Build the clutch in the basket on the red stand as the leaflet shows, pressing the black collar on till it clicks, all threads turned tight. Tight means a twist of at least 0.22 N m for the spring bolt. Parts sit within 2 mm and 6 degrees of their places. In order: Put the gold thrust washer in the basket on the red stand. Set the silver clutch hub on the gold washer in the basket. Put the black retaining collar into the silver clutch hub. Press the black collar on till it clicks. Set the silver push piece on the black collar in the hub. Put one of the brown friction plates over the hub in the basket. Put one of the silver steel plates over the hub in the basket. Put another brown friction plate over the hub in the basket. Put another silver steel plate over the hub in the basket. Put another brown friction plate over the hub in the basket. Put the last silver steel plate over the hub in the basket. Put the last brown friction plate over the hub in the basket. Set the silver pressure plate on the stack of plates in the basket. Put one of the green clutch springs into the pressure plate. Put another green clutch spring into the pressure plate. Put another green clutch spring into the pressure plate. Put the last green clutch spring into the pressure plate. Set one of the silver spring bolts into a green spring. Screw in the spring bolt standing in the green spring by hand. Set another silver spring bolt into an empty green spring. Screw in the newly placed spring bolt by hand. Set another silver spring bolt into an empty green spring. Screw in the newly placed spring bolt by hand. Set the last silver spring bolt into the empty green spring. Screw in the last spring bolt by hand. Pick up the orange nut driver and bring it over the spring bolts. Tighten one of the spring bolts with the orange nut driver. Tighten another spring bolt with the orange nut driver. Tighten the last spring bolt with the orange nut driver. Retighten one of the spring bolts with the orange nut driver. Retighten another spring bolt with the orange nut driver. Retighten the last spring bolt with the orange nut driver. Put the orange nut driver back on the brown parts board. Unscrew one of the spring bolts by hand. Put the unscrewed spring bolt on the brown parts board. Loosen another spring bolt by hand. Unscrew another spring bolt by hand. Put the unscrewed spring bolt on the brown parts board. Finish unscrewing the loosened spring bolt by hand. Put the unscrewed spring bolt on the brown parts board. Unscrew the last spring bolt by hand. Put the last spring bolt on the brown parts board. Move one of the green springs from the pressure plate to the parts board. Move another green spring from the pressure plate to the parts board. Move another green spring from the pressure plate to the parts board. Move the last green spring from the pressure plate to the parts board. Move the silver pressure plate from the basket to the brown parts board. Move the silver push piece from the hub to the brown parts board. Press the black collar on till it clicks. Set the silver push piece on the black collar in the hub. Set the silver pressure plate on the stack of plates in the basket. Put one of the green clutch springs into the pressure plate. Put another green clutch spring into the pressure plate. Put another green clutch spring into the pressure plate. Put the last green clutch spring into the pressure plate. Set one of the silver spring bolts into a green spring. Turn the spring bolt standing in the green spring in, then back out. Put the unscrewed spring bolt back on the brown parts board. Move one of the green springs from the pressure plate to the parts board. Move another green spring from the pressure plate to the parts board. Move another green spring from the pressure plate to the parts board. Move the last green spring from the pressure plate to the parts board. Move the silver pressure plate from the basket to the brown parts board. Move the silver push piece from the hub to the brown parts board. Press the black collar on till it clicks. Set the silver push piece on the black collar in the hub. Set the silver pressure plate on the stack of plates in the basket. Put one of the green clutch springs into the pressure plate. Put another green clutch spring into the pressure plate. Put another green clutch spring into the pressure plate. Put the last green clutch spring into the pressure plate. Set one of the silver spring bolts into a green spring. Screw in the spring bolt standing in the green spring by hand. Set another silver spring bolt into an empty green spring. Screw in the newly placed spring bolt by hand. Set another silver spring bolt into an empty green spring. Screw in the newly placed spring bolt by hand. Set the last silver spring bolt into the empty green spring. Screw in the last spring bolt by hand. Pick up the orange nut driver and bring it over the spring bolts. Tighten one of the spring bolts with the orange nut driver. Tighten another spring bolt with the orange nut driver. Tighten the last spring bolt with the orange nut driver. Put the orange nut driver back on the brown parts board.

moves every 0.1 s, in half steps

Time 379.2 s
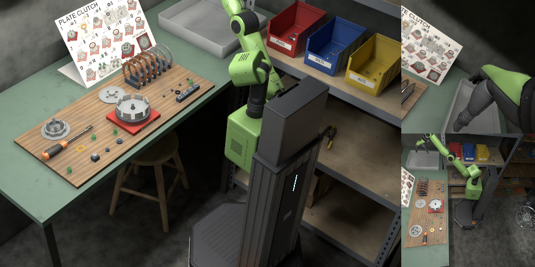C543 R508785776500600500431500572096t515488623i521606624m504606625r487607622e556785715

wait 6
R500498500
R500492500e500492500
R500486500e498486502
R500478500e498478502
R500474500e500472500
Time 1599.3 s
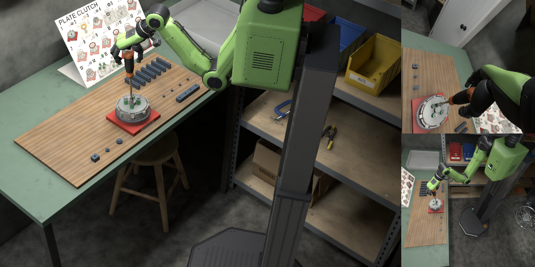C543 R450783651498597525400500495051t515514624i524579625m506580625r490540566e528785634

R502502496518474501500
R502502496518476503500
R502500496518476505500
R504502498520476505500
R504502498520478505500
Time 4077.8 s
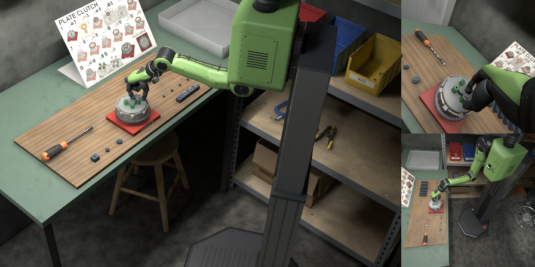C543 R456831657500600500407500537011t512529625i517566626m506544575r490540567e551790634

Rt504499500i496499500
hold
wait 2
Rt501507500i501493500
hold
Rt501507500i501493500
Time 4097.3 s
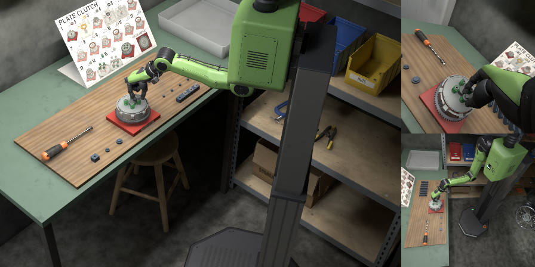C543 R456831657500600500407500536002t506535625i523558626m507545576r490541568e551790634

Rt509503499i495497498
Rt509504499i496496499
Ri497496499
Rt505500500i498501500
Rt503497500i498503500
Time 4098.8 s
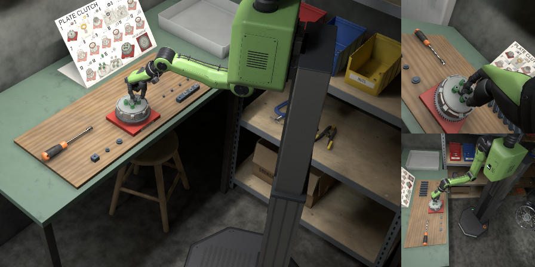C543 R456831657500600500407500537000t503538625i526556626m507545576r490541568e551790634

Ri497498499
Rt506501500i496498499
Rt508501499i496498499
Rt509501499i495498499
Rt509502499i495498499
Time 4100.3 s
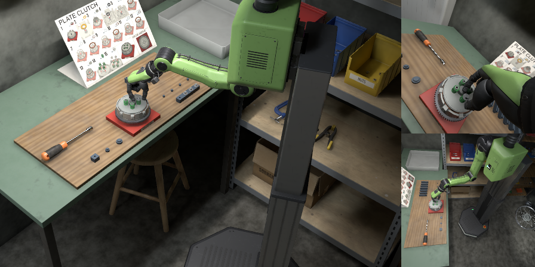C543 R456831657500600500407500537007t504531625i528562627m507545576r490541568e551790634

Rt497507500i503493499
Rt503507500i498493499
Rt505507499i495493499
Rt506504499i496496499
hold
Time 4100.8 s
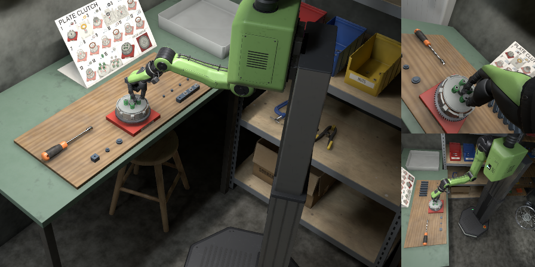C543 R456831657500600500407500537000t504537625i526556626m507545576r490541568e551790634

Rt506502500i497498499
Rt507502500i496498499
Rt508502500i495499499
Rt509502499i495498498
Rt509503498i494497498
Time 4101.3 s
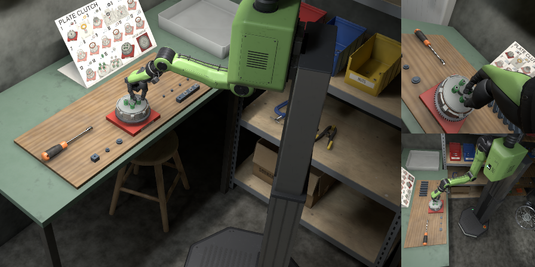C543 R456831657500600500407500536004t509533625i520560626m507545576r490541568e551790634

Rt509504498i495496498
hold
Rt504499500i498501500
Rt502496500i499504500
Rt501495500i499505500
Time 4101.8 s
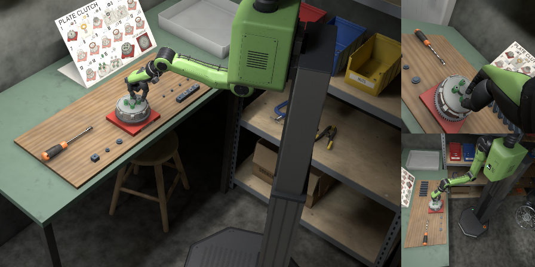C543 R456831657500600500407500536009t516530625i515563626m507545576r490541568e551790634

R500502500t497497500i503504500
Rt491500500i508500500
Rt487505500i513496500
Rt488507500i512493500
Rt494507500i506493500
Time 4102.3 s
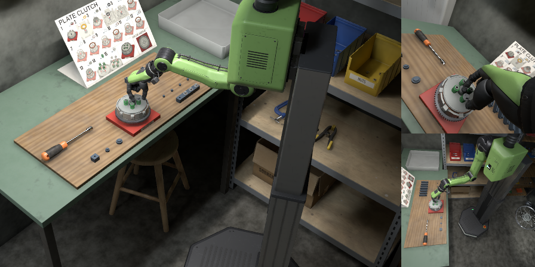C543 R456831657500600500407500537005t502532625i529560626m507545576r490541568e551790634

Rt501507500i499493500
Rt505507500i495493499
Rt506505500
Rt505503500i497497499
Rt505502500i497498499
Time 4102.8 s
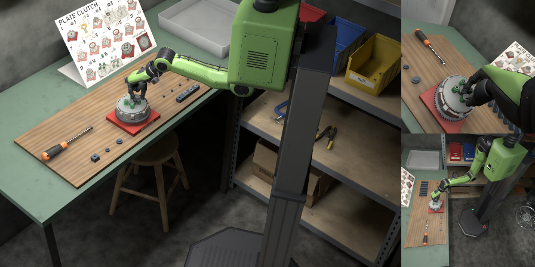C543 R456831657500600500407500537000t504537625i526556626m507545576r490541568e551790634

Rt506502499i496498498
Rt507502499i495498498
Rt509502499i495498499
Rt509503499i495497499
Rt509504499i495496499
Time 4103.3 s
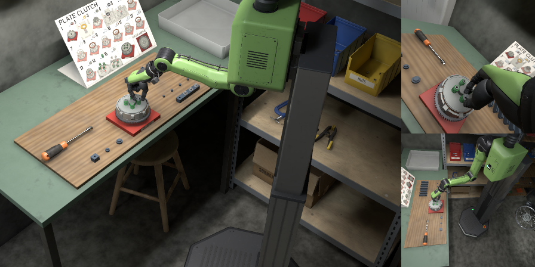C543 R456831657500600500407500536005t511532625i519560626m507545576r490541568e551790634

Rt507505499
Rt505500500i498500500
Rt503498500i499503500
Rt502496500i499505500
Rt499496499i500504499
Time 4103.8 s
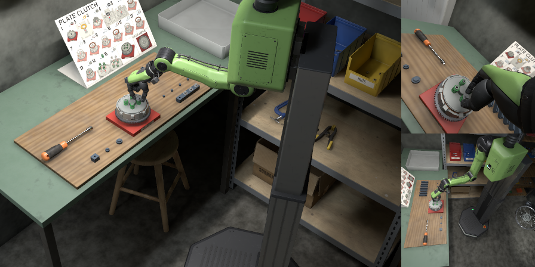C543 R456831657500600500407500537011t516529625i515564626m507545576r490541568e551790634

Rt493498500i506501500
Rt488503500i511497500
Rt487507500i513494500
Rt492508500i508493500
Rt498507499i502493499
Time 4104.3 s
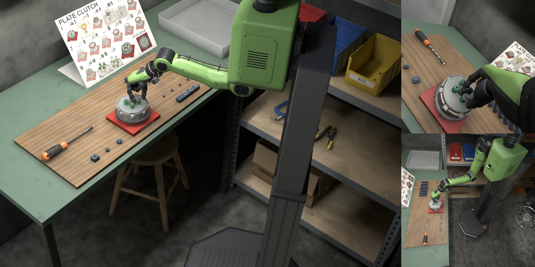C543 R456831657500600500407500537003t501534625i529559626m507545576r490541568e551790634

Rt504507499i497493499
Rt506507499i496493498
Rt505503500i496497499
Rt505502500
Rt505502500i497498499
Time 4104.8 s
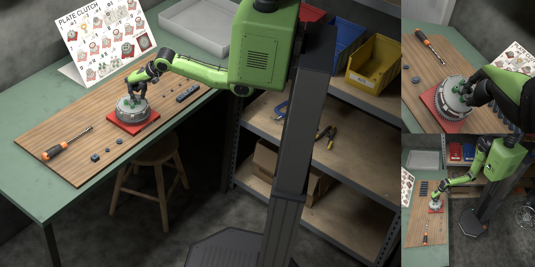C543 R456831657500600500407500537000t504537625i526556626m507545576r490541568e551790634

Rt506502500i497498499
Rt507502500i497498499
Rt507502499i496498499
Rt507502499i496497499
Rt507503499
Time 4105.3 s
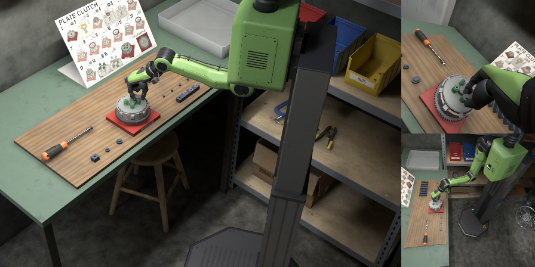C543 R456831657500600500407500536004t508533625i521559626m507545576r490541568e551790634

hold
Rt502498500i499502500
Rt500496500i500505500
Rt499496500i501505500
Rt497498500i504502500
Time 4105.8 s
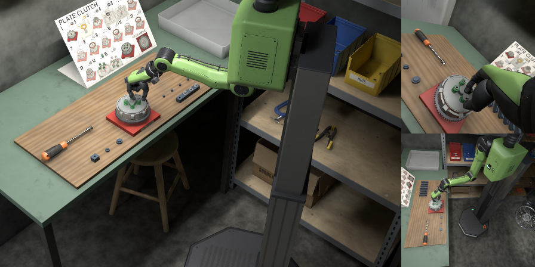C543 R456831657500600500407500537010t509529625i521564626m507545576r490541568e551790634

Rt494502500i507498500
Rt492505500i508495500
Rt493505500i506495500
Rt498506500i502495499
Rt503506500i497494499
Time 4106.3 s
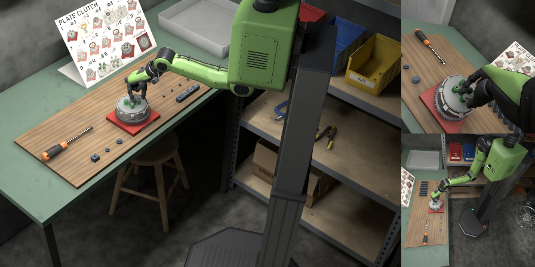C543 R456831657500600500407500537001t501535625i529558626m507545576r490541568e551790634

Rt506507499i495493498
Rt506504500i496495499
hold
Ri498497499
hold
Rt504503500
Rt505503499i498497499
hold
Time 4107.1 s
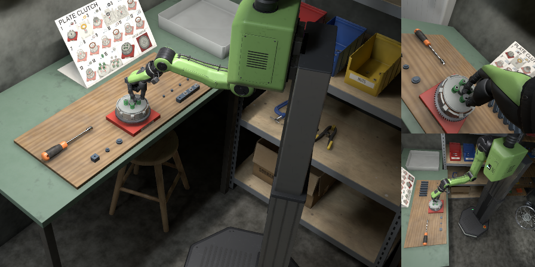C543 R456831657500600500407500536000t504536625i525556626m507545576r490541568e551790634

hold
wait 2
Rt501501500i500499499
Rt498498500i502503500
Rt497496500i503504500
Rt500495500i500505500
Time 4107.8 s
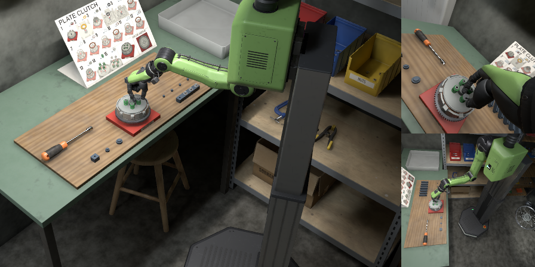C543 R456831657500600500407500536003t503534624i527559626m507545576r490541568e551790634

Rt505494500i496505500
Rt510495500i492505500
Rt511496500i491503500
Rt499501500i500499500
Rt502500500i497501500m500499499r500499499
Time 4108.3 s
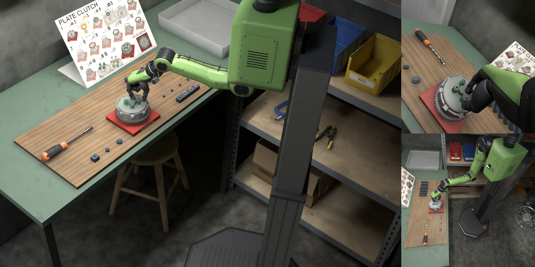C543 R456831657500600500407500537012t513528625i519565626m507545576r490541568e551790634

Rt502500500i497501500
Rt504505500i495498500r500499499
Rt502507500i498494500
Ri500493500
Rt501501499i501492499
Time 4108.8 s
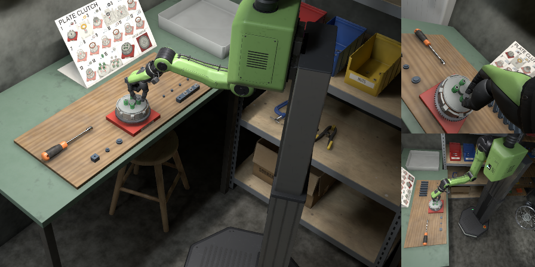C543 R456831657500600500407500537006t514532625i515562626m507544575r490540567e551790634

Rt501505498i501494498m500500499r500500499
Rt501507498i501493498m500500497r500500497
Rt501508498i501495498
Rm500500497r500500497
Rm500500497r500500497
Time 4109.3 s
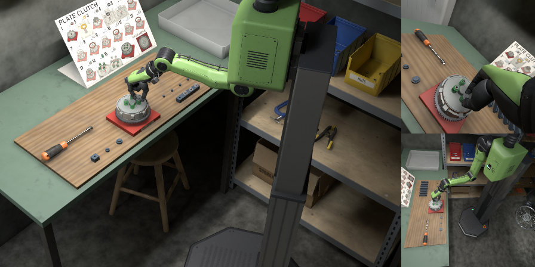C543 R456831657500600500407500537005t515532625i516561626m507544572r490540563e551790634

hold
hold
hold
Rm500500498r500501499
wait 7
Rt500503499i500498499m500500501r500500501
Rt500496500i500504500m500500502r500500502
Rt499495500i501505500m500500503r500500503
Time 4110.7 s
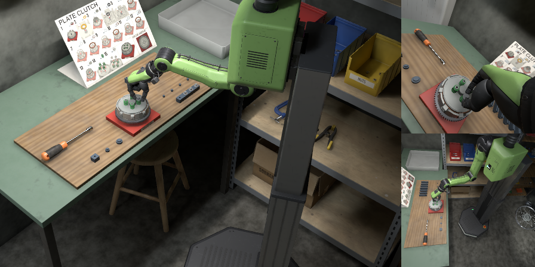C543 R456831657500600500407500537008t515530624i516563626m507544569r490541562e551790634

Rt495497500i505503500m500500503
Rt490501500i509499500m500500503r500500502
Rt488506500i512495500r500500502
Rt491508500i509493500m500500502
Rt497507500i503493500r500500502
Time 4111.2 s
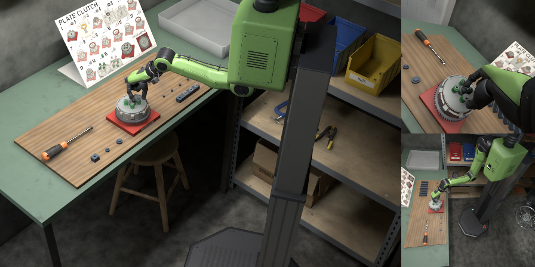C543 R456831657500600500407500537003t501534625i529560626m507544573r490541565e551790634

Rt503507499i498493499
Rt505507500i495493499m500501501
Rt505504500i496496499
Rt505503500r500500501
Rt506502500i497498499
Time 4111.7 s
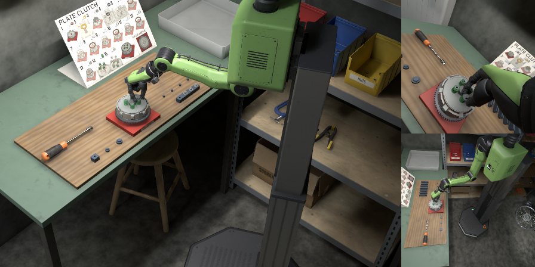C543 R456831657500600500407500537000t504537625i525556626m507545574r490541567e551790634

Rt507502499i496498498
Rt508501499i495498499m500500501
Rt509502499i495498499
Rt509503499i495497499
Rt509504499i496496499
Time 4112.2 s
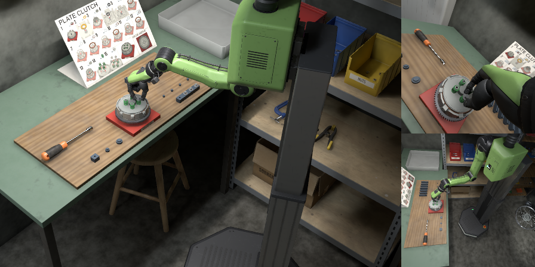C543 R456831657500600500407500536005t511533625i518560626m507545575r490541567e551790634

hold
Rt505499500i498501500
Rt503497499i499503499
Rt502496499i499505499
Rt498497500i502503500
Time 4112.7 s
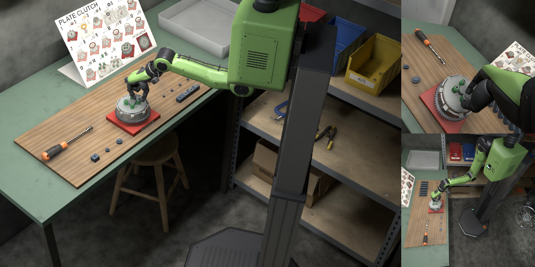C543 R456831657500600500407500537011t516529624i516564626m507545575r490541567e551790634

Rt491499500i507501500
Rt487504500i512496500
Rt487507500i512494500
Rt493507500i506493500
Rt500507500i500493499
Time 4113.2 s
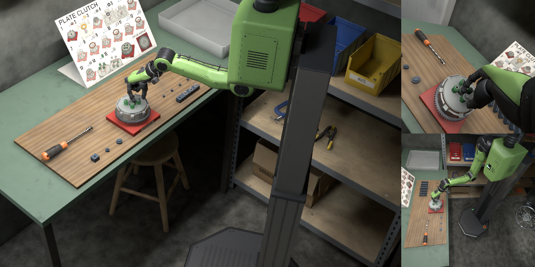C543 R456831657500600500407500537002t501534625i529559626m507545575r490541567e551790634

Rt505507500i496493499
Rt506506500i496494499
Rt505503500i496497499
Rt506502500
Rt506502499i496498498
